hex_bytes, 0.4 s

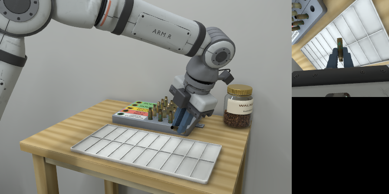R 85 272 645, -25 92 31, 52 40 -75, 12. Camera 355, 0 29 96, 100 0 0

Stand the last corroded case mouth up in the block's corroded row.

94E6F981E8E066EB42EA6
